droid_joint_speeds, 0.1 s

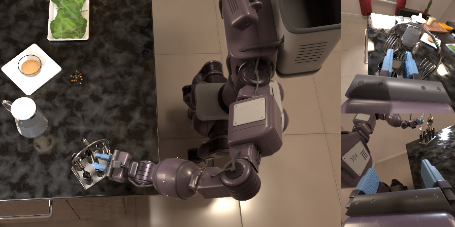R joints 24 41 20 127 -53 79 -26, 448 -244 1160, -3 100 -7, 98 1 -21, 94. L joints 106 99 -125 110 109 28 -7, 662 441 1068, 93 -32 -16, -32 -95 5, 23. Torso joints 203. Camera 528 898 2514, -8 -40 -91, -100 6 6

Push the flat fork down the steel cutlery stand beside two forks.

[0.01, 0.01, 0.02, 0.00, 0.01, 0.00, 0.01, 0.00, -0.10, -0.04, 0.09, -0.02, 0.03, 0.03, -0.04, 1.00, -0.006]
